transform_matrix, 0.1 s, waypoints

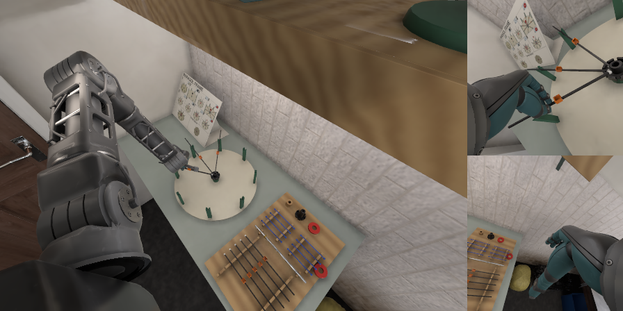R 361 -49 1301, 0 0 -100, 100 0 0, 96, tips 15 -12 123, 21 106 124, 4 106 125, -13 107 122. L 176 656 892, -22 11 -97, -44 -90 0, 0, tips 15 -39 124, 24 -53 126, 6 -54 125, -10 -42 56. Base. Camera 190 70 1640, 25 58 -78, 92 -40 0
right matrix: 0.000 1.000 -0.001 0.361 1.000 0.000 0.000 -0.049 0.000 -0.001 -1.000 1.301; gripper: 0.096; thumb: 0.015 -0.012 0.123; index: 0.021 0.106 0.124; middle: 0.004 0.106 0.125; ring: -0.013 0.107 0.122
left matrix: 0.869 -0.443 -0.221 0.176 -0.428 -0.897 0.113 0.656 -0.249 -0.004 -0.969 0.892; gripper: 0.000; thumb: 0.015 -0.039 0.124; index: 0.024 -0.053 0.126; middle: 0.006 -0.054 0.125; ring: -0.010 -0.042 0.056
base: 0.000 0.000 0.000

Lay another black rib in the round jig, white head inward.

right matrix: 0.000 1.000 -0.001 0.361 1.000 0.000 0.000 -0.049 0.000 -0.001 -1.000 1.300
left matrix: 0.869 -0.443 -0.221 0.176 -0.428 -0.896 0.114 0.656 -0.249 -0.004 -0.969 0.887; thumb: 0.016 -0.049 0.121; index: 0.022 -0.047 0.124; middle: 0.006 -0.050 0.123
base: -0.001 0.000 -0.001
